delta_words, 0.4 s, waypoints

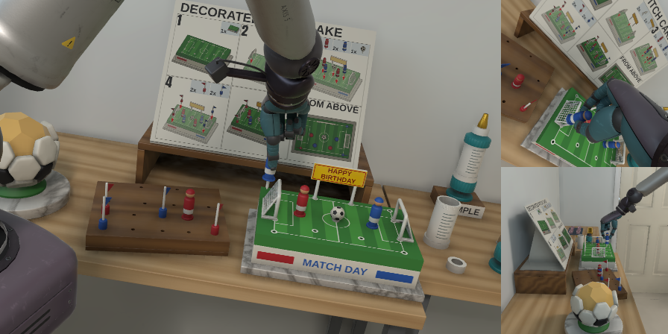R 89 351 849, 13 99 2, 0 -2 100, 6, tips 15 33 124, 15 61 125, 7 45 63, -10 43 56, -22 41 51. Camera 540, 6 40 91, 99 -15 0

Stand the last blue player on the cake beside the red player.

R right 91 down 32 near 15 cw 4 close 6t501509498i501491497m500500500r500500500l500500500
